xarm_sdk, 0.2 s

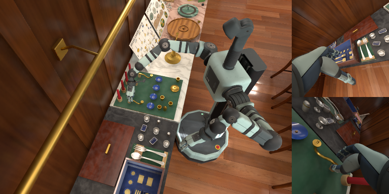R 633 -164 76, 0 0 -100, 50 87 0, 28, tips 13 19 105, 20 59 105, 5 59 105, -9 34 56. L 424 370 354, 0 0 -100, -100 -1 0, 81, tips 13 10 103, 18 -89 104, 3 -89 105, -11 -90 102. Base. Camera 711 687 1344, -12 -55 -83, -97 24 -2
right.set_servo_cartesian([633.3, -163.6, 75.9, -179.9, -0.2, 150.0])
right.set_gripper_position(296)
right.move_thumb(13.0, 18.6, 104.7)
right.move_index(19.9, 59.1, 105.4)
right.move_middle(5.1, 59.4, 105.3)
right.move_ring(-8.7, 33.6, 56.0)
left.set_servo_cartesian([424.2, 370.0, 354.1, -180.0, 0.1, -89.7])
left.set_gripper_position(850)
left.move_thumb(12.6, 10.3, 103.3)
left.move_index(17.7, -89.0, 104.3)
left.move_middle(3.4, -89.5, 105.3)
left.move_ring(-10.5, -90.1, 102.1)
base.move(0.0, 0.0, 0.0)

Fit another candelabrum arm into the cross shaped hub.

right.set_servo_cartesian([633.6, -162.7, 75.2, -180.1, 0.3, 150.1])
right.move_thumb(13.0, 18.2, 104.5)
right.move_index(20.6, 59.0, 105.6)
right.move_middle(5.3, 59.8, 105.4)
right.move_ring(-8.7, 33.6, 55.9)
left.set_servo_cartesian([423.8, 369.3, 354.5, -179.9, 0.1, -89.7])
